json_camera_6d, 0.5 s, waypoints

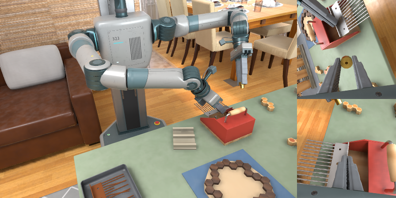R 317 47 946, 64 47 61, 40 47 -79, 2. L 429 -76 997, -1 99 -12, -3 12 99, 29. Camera 653, -7 -84 -55
{"right": {"position": [0.317, 0.047, 0.946], "rotation": [0.658, -0.743, -0.118, 0.395, 0.475, -0.786], "gripper": 0.002}, "left": {"position": [0.429, -0.076, 0.997], "rotation": [-0.999, -0.012, -0.034, -0.035, 0.117, 0.992], "gripper": 0.029}}

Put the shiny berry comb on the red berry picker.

{"right": {"position": [0.315, 0.052, 0.954], "rotation": [0.659, -0.742, -0.122, 0.396, 0.480, -0.782], "gripper": 0.000}, "left": {"position": [0.429, -0.076, 0.997], "rotation": [-0.999, -0.011, -0.033, -0.034, 0.118, 0.992], "gripper": 0.023}}
